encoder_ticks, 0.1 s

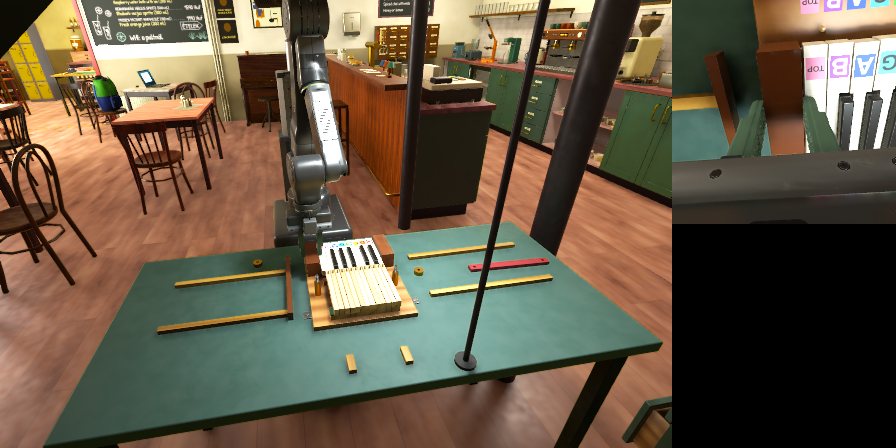R joints -8 22 122 0 37 8, 353 -24 809, 0 0 -100, 0 100 0, 33. Torso joints 354. Base. Camera 1131 -67 1323, -86 13 -49, 16 99 -3
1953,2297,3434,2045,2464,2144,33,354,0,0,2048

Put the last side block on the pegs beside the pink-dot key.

1953,2297,3434,2045,2463,2144,48,354,0,0,2048
